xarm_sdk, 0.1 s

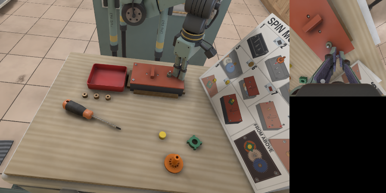R 544 227 80, 0 0 -100, -86 51 0, 7. Base. Camera 1032 135 516, -63 -3 -78, -14 99 7
arm.set_servo_cartesian([543.9, 226.5, 79.7, 179.9, 0.0, -120.7])
arm.set_gripper_position(53)
base.move(0.0, 0.0, 0.0)

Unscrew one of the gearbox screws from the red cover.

arm.set_servo_cartesian([546.9, 225.5, 78.7, 179.9, 0.0, -90.2])
arm.set_gripper_position(0)
